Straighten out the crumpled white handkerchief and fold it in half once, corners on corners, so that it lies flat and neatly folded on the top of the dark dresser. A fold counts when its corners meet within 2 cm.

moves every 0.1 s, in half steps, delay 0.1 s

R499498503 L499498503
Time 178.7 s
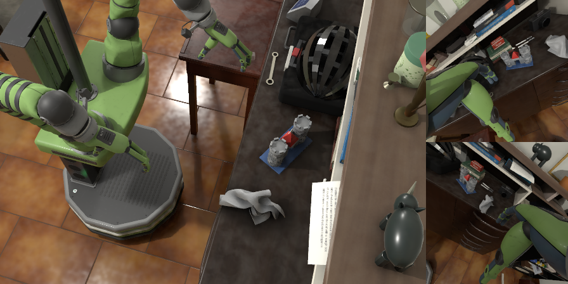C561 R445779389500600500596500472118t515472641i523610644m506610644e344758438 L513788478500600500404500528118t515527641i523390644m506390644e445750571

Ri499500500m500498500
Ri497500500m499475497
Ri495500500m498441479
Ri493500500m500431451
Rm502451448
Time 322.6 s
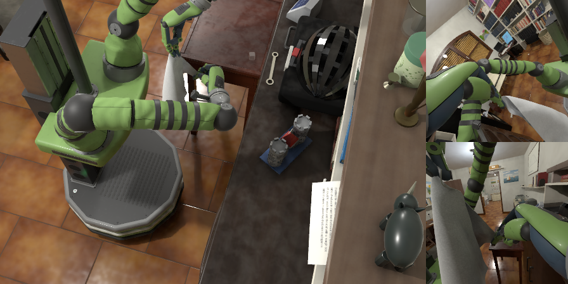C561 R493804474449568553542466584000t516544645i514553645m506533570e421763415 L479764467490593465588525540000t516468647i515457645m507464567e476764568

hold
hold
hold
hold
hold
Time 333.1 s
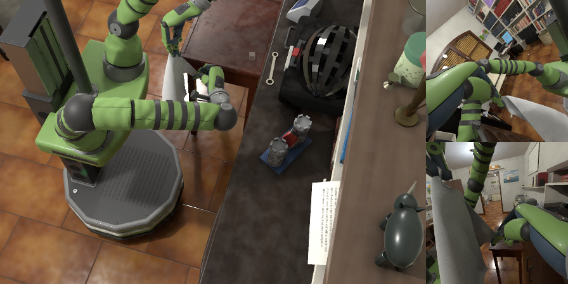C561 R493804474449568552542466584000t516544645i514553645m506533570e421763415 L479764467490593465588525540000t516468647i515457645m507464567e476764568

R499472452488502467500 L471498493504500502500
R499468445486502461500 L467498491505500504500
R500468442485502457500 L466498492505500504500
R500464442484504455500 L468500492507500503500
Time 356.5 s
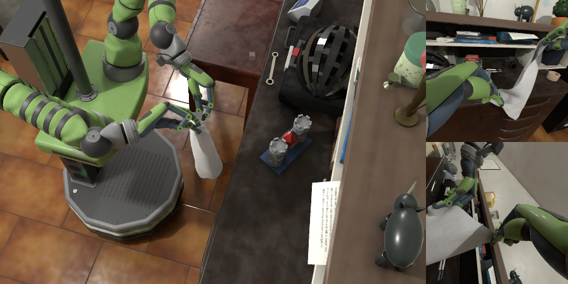C561 R495764401590540483538447576000t517545645i514554645m506534569e355755436 L496794433502579439404519522000t516463645i515448645m507466572e459755570

R503526455531530518500 L512492475512506478500
R503526455531530518500m501501498 L513494477512504478500
R502526453528530517500 L513492477510504476500m500500496
R502526453528530517500 L512494475512506475500
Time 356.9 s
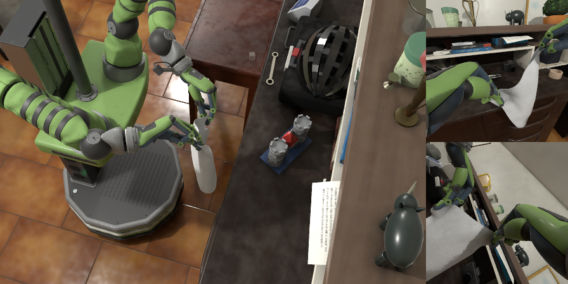C561 R495770392582553477555439557000t518545645i513554645m507534569e355754437 L499794428511582444408530526000t516463645i515448645m507466571e461756564

R502526453528530517500m500502498 L512494475512506475500
R503526455528530517500 L511494473512506478500m500499497
R504526456528528517500 L511494473512506478500
R505526458528528517500 L510492472512506478500
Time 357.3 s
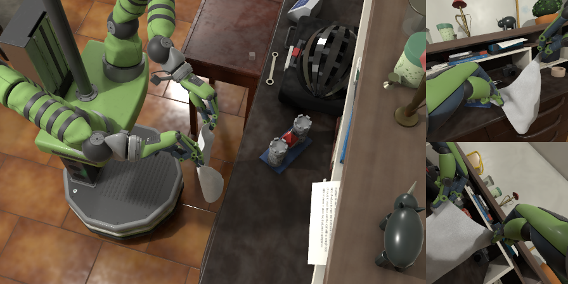C561 R495776383571565474570438535000t518546645i513554645m507535568e359753438 L502793424521584450414540532000t516462645i515448645m506466569e462757558

R505526458530530516500 L512494471513506477500m501499497
R505526458531530518500 L510494469510506476500
R505526458529530519500m500501498 L512496468510506476500
R505528458529530519500 L509494467510506476500
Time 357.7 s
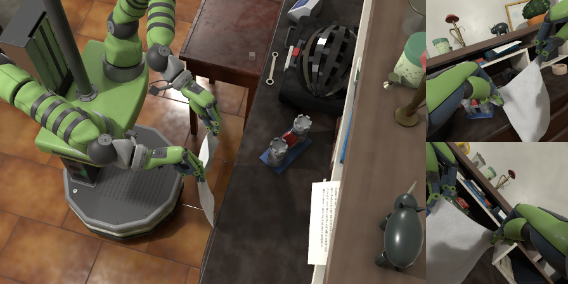C561 R496781375559577476580441510000t518546645i513554645m507535568e364751439 L505792418530584455422549539000t517462645i515448645m507465569e463759551

R505528458528530517500 L510494469513506477500
R505528458528530517500 L509494470512506478500
R505526458528528517500 L510494469510506476500
R504524463527526515500 L508496473510504479500
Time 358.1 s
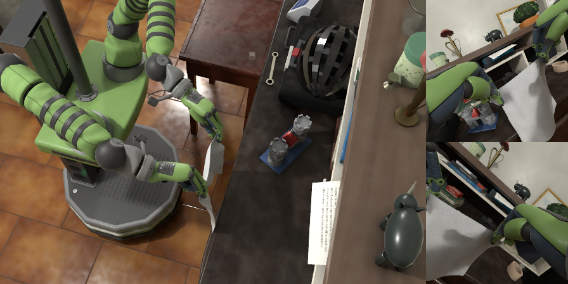C561 R496787367546586481586451486000t519546645i513554645m507535567e372750438 L508792412540582460430556545000t517462645i515448645m507465569e463761545

R503518472522520512500 L505496479508504483500
R500512483514514507500 L504498488505502489500i506534481
R498504494505508504500
hold
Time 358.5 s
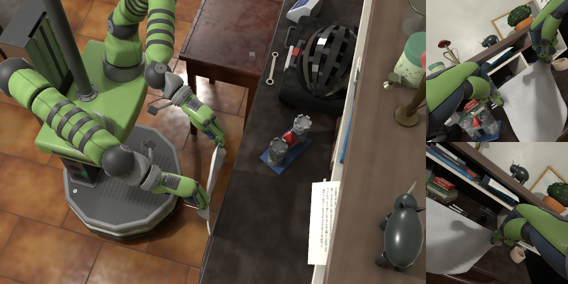C561 R497791362539591487587459471000t519546645i513554645m507535567e378750434 L509792408547580463437560549000t517462645i514448645m507465569e463763540

hold
hold
hold
hold
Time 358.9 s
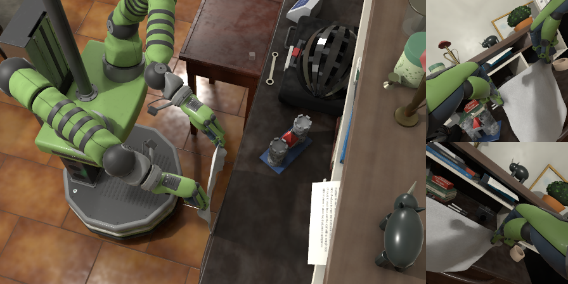C561 R496791362538591486586459470000t519546645i513554645m507535567e378750434 L510791408547580463437560549000t516462645i514448645m507465569e463763539

hold
hold
hold
hold
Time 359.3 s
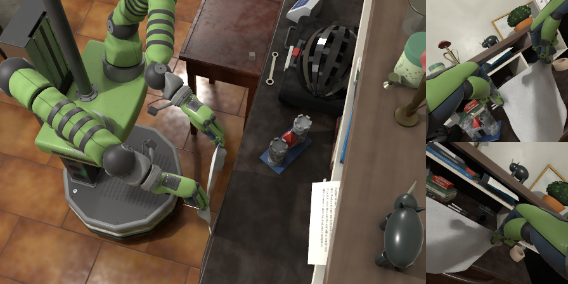C561 R496791362538591486586459470000t519546645i513554645m507535567e378750434 L510791408547580463437560549000t516462645i514448645m507465569e463763539

hold
hold
hold
hold
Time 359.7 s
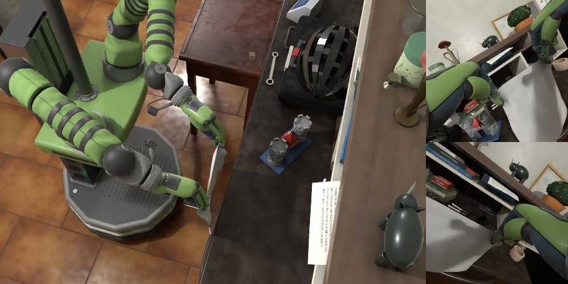C561 R496791362538591486586459470000t519546645i513554645m507535567e378750434 L510791408547580463437560549000t516462645i514448645m507465569e463763539

hold
hold
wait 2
R512506499 L512506499
R530516494 L528516495
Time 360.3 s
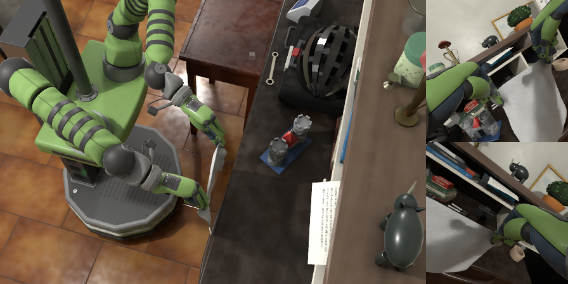C561 R496791362538591486586459470000t519546645i513554645m507535567e378750434 L510791408547580463437560549000t516462645i514448645m507465569e463763539

R558534485 L559534487
R580548480 L580550480e543536474
R595556477 L595558477
R600558476 L601562475
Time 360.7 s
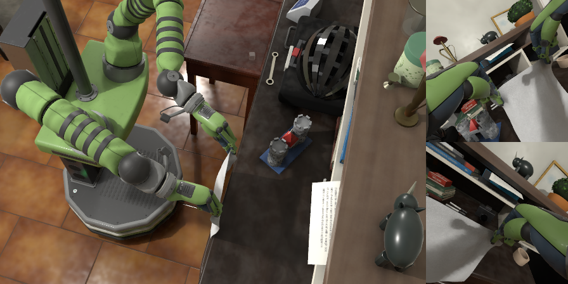C561 R507798359538592487587460470000t519546645i513554645m507535567e383752426 L520798405547580463437560549000t516462645i514448645m507465569e467766536

R601554475 L601556475
R601548475 L601552475
R601540475 L600540476
R600532476 L600532476
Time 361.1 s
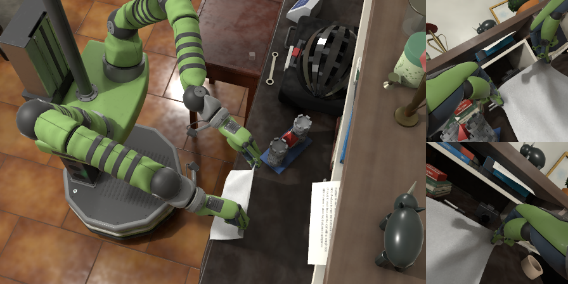C561 R525808354538592487587460470000t519546645i513554645m507535567e393760409 L538808400547580463437560550000t516462645i514448645m507465569e475775530

R598524477 L598522477
R596520479 L595518477
R595516477 L595516477
R591516477 L591516477
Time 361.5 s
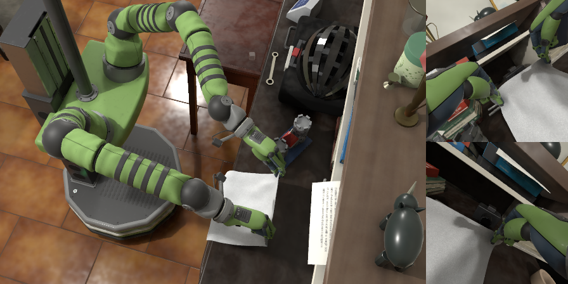C561 R542812349538592487587460470000t519546645i513554645m507535567e408768400 L555812395547580463437560550000t516462645i514448645m507465569e481785522

R574512481 L575514483
R553510489 L553510489
R518506498 L518506498
R487508506 L487508506
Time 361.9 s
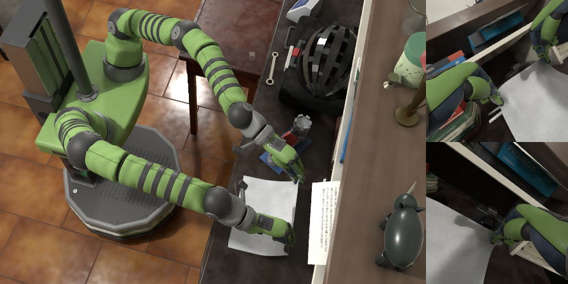C561 R555815345538592487587460470000t519546645i513554645m507535567e422777396 L568815391547580463437560550000t516462645i514448645m507465569e484798513

R457514515 L457516515e502468532
R437522521 L438522522
R425526524 L426526526
R420524525 L419524526
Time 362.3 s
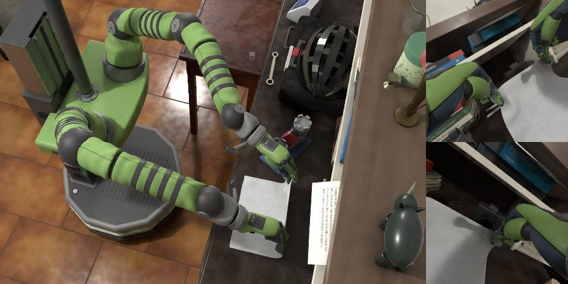C561 R548819347538591486586459470000t519546645i513554645m507535567e417774397 L561819393548580463437560549000t516462645i514448645m507465569e484793517

R419522526 L419524526
R420522525 L419524526
R426526523 L427528525
R437528521 L437530521
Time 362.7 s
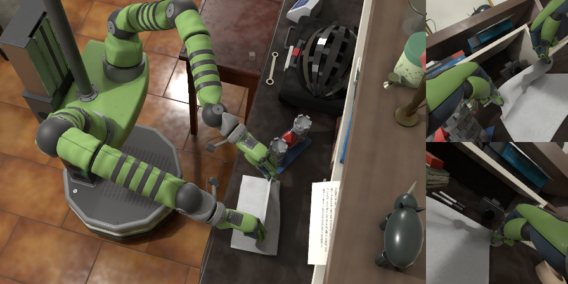C561 R534823351539591486586459470000t519546645i513554645m507535567e405767400 L547823397548579463437561549000t516462645i514448645m507465569e481784524

R452528515 L455526516
R469520511 L469520511
R483512507 L484510508
L492504506
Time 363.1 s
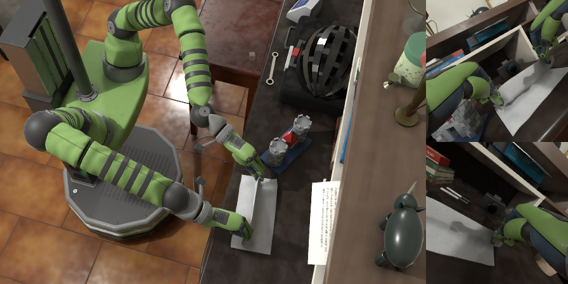C561 R527828353538591486586459470000t519546645i513554645m507535567e398764403 L540828400548580463437560549000t516462645i514448645m507465569e479780527

R496498505
R498496504
hold
hold
hold
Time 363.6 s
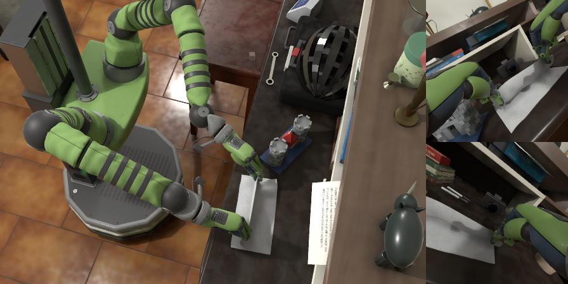C561 R526828354538591486586459470000t519546645i513554645m507535567e397764403 L539828400547580463437560549000t516462645i514448645m507465569e479780527

hold
L498498504
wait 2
R493502504 L493502504
R487508506 L486506507
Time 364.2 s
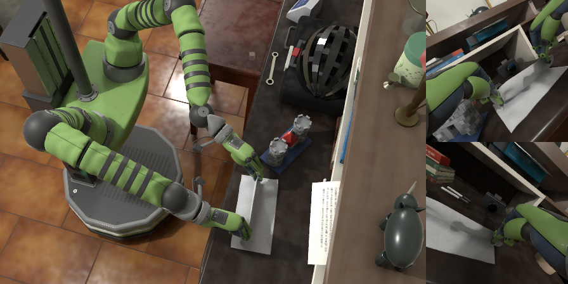C561 R526828354538591486586460470000t519546645i513554645m507535567e397764403 L539828400547580463437560549000t516462645i514448645m507465569e479780527

R478514507 L475516510
R473520506 L468520510
R473520506 L468520510
R479516505 L474516508
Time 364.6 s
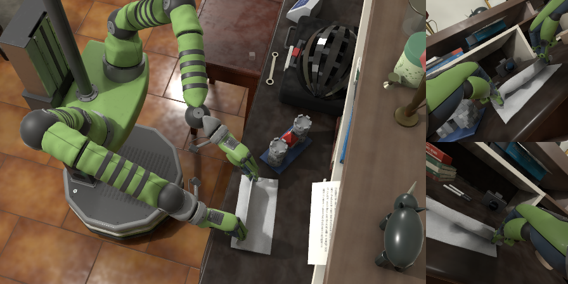C561 R523831354538591486586459470000t519546645i513554645m507535567e395763403 L535831401547580463437560549000t516462645i514448645m507465569e479779528

R487508506
hold
hold
hold
hold
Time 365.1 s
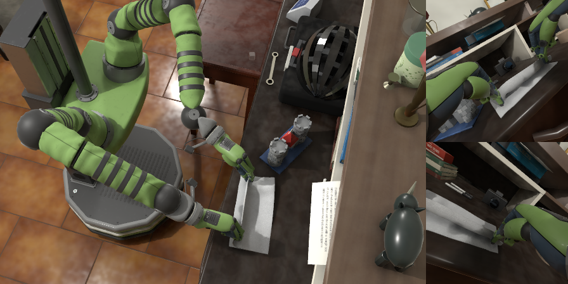C561 R521833355538591486586459470000t519546645i513554645m507535567e393763404 L533833401547580463437560549000t516462645i514448645m507465569e478778528

Lm500499498
Rt498517496i505475487m500500502 Lt500477497i504525487m500500501
Rt497494501i503491495m500499509 Lt499497501i502509495m500500502
Rt496479502i501503498m500499507 Lt498511501i500497498m500501509
Rt495475502i501505499m500499511 Lt495514500i497495498m500501506
Rt495477501i501506500 Lt496515500i498495499
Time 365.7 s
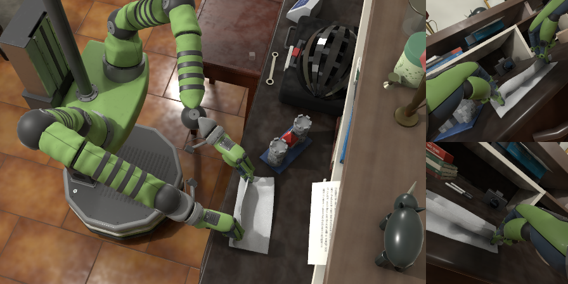C561 R521833355538591486586460470000t519540646i515554644m507533573e393763403 L533833401547580463437560549000t517464646i516447644m507466572e478778528

Rt497489500 Lt498508500i499496500m500500503
Rt499497500i500501500 Li500499500
Lt498505500i500501500
Rt499500500 Lm500500503
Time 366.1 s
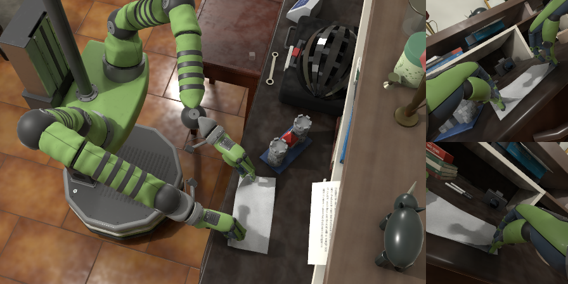C561 R521833355538591486586460470009t516522647i516560644m506532579e393763404 L533833401547580463437560549003t516473647i515442643m506468575e478778528

Rt498500500i500499500
Lt497506499
R497496502 L498500504m501500503
R495486503 L493492507t497506499
R489474505 L489480512
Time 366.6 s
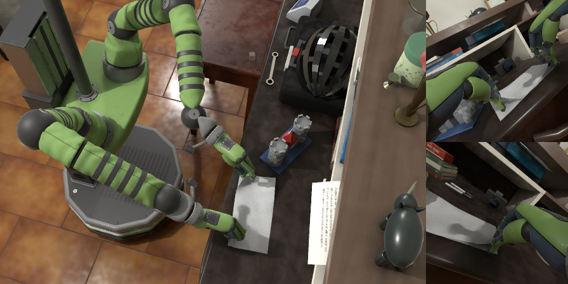C561 R521833355538591486586460470007t516523647i515559644m506532579e393763403 L533833401547580463437560549003t516474646i515443644m506469576e478778528

R480452506 L480458521t496506499
R470434508t499500500 L473440528t498502500
R457420512 L457430533t499501500
R449414517 L446424538t499500500
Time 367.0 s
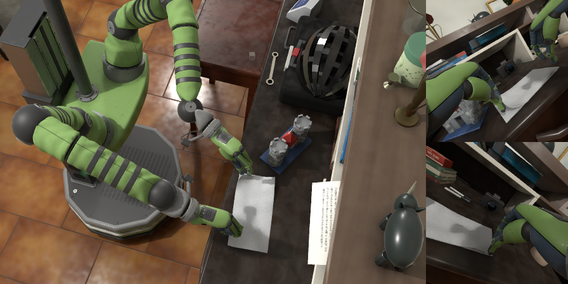C561 R518825355538591486586459470007t516524647i515559644m506532579e390761406 L530826405547580463437560549004t516475647i515443644m507469576e476775531

R444414521m500501502 L437424540
R442416525e488454600 L436426541m500499502
R446422527t499499499m500501503e495460600 L440434540
R453430524e493470582 L450444533
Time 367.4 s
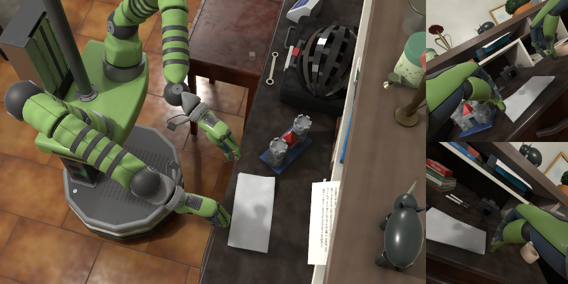C561 R508811358538592486586460470007t516524647i515559644m506532579e385755420 L520813411548580463437560549004t516475647i515443644m507469576e470767539

R463446517e495482557 L461456524
R477470508t499498499 L476474514t499500499m500499503
R489486505
Lt499501499
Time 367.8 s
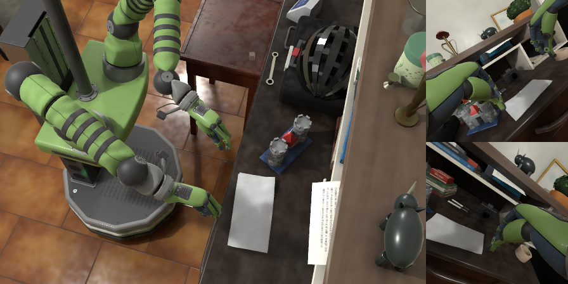C561 R503802361538591486586459470005t516526646i515559644m506533580e384750431 L514807415547580463437560549002t517473646i515443644m506469577e466762544

Lm500499503
Rm500501503 Lm500499503
Rt499496498
Lm500499503
Rm499501502 L504500502t498497498i500503500m500498504
L518506495506496501500i500505500
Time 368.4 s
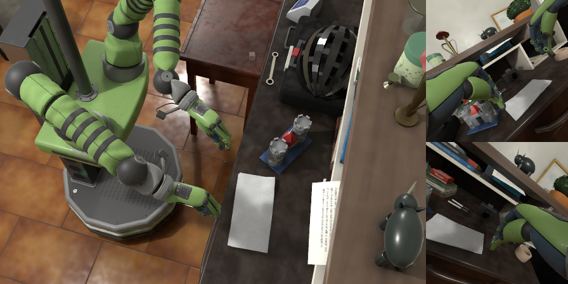C561 R503802361538591486586460470003t517528646i515559644m506533582e384750432 L514807415547580463437560549001t517472646i515443644m506468578e466762544

L540514485511492502500t498498499
L570526468519486507500i500502500
R498498501 L596534457524482508500i500503500e540566406
L609540451529480507500e541586388
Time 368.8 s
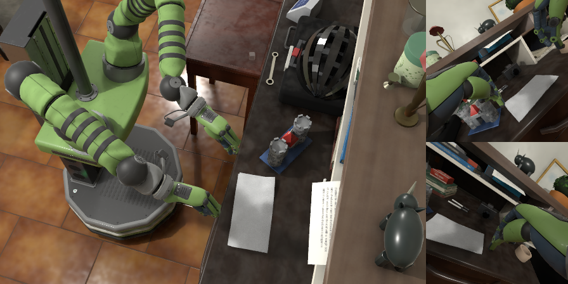C561 R503802361538591486586459470003t517529646i515559644m505534582e384750432 L522810411547583472433555550000t517466646i515447644m506467580e468765539

Rt499494499 L607540452529480507500
L593536459525484505500
L578530465519486504500
L568526471517488503500
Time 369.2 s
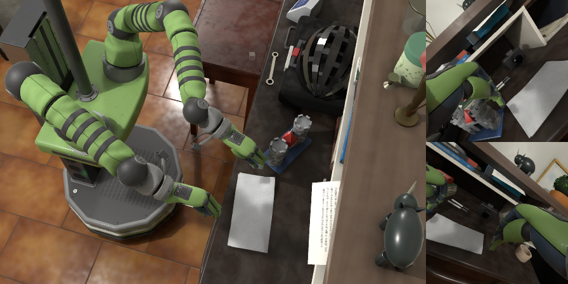C561 R503802360538591486586459470004t517528646i515559644m505534582e384750432 L540817404545589492425543551000t517466646i515449644m506467580e474781519

Rt499495499 L558530475514488503500
L549538484513492501500
Rt498496500 L535544491507494500500
L523544499t498502500
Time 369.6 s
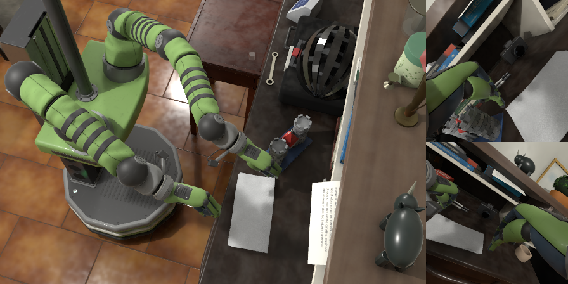C561 R503802361538591486586459470005t517527646i515559644m505534582e384750432 L550823400543590502421537549000t517466646i515449644m506467580e473797502

L513542501
L509542503t498502500
L505536504500500500500
L503528505
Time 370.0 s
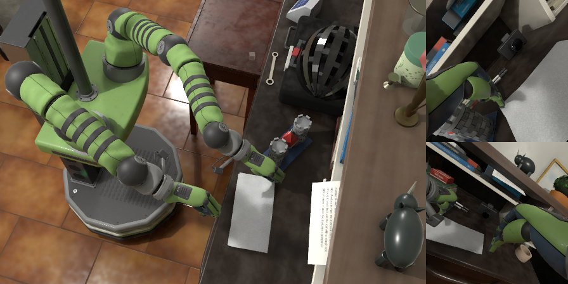C561 R503802361538591486586459470007t516524647i515559644m505534582e384750432 L553831399544590504421537549000t517467646i515449644m506467580e474801500

L499518503
L499508503
Lt498502500
Lm500500501
Lt497503500
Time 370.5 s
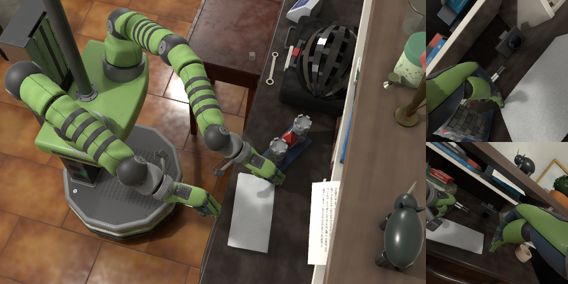C561 R503802361538591486586459470007t516524647i515559644m505534582e384750432 L553834399544590504421536549000t517467646i515449644m506467580e475802501

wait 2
Lt497503500
L498496504
L497486502t497504500
L494470502
L488448501
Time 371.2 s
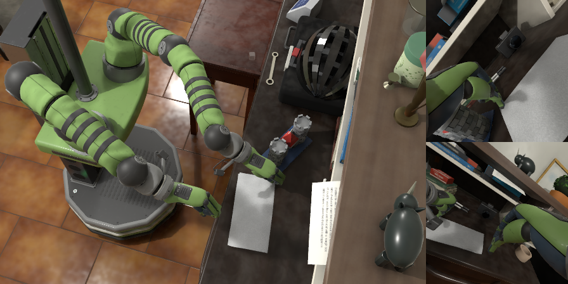C561 R503802361538591486586460470007t516524647i515559644m505534582e384750432 L553833399543590504421536549000t516468646i515449644m506467580e475802500

L475434505t499500500
L457428512
Rm501500501 L436432519
L416438525t499500500e487426545
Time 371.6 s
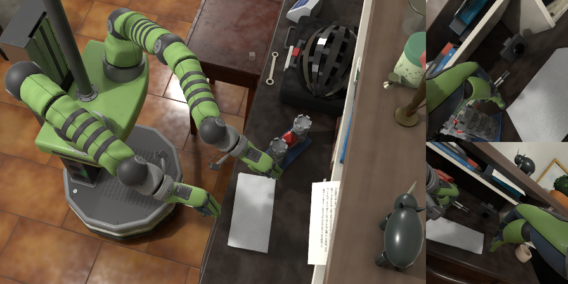C561 R503802361538591486586460470007t516524647i515559644m505534582e384750432 L549823400543590504421536549000t516468646i515449644m506468580e471799500

L405444530e484424552
L400448531e479430548
L400448531e473436542
L399448529
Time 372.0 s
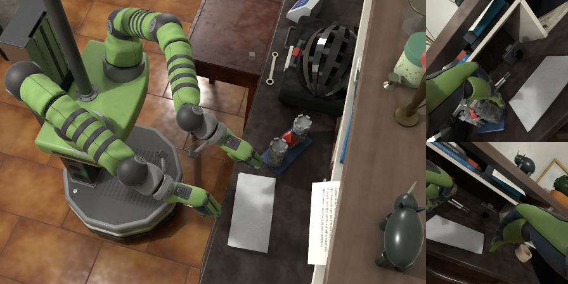C561 R503802361538591486586460470007t516524647i515559644m506533583e384750432 L533813404544590503421537549000t516468646i515449644m506467580e469786509

L410454527
L428464522
Rm500501501 L455478516
L477488508
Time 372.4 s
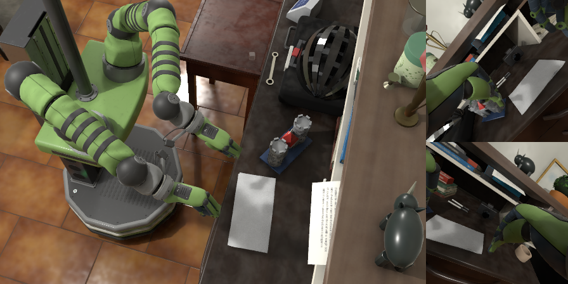C561 R503802361538591486586460470007t516524647i515559644m506533583e384750432 L519806408544590503421537549000t516468646i515449644m506467580e464776515

Rt500499499
hold
L498496504i501500500
Rt499497499
hold
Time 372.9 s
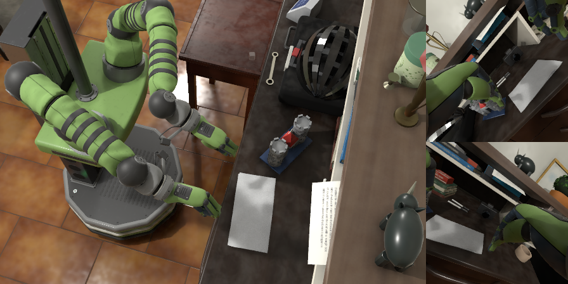C561 R503802361538591486586460470005t517527646i515559644m506534583e384750432 L517805408543590504421536549000t516468646i516449644m506467580e462775516

hold
Lt498506500i499494500
Lt498512501i499489500
hold
Lm500499500
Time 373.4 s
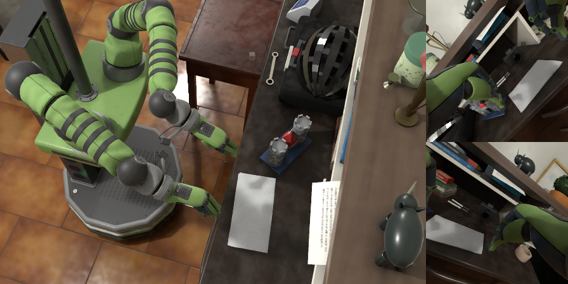C561 R503802361538591486586460470005t517527646i515559644m506534583e384750432 L517805409543590504421536549003t516473647i515442644m506468581e462775516

Lt499504500
hold
Lt500502499m500498500
hold
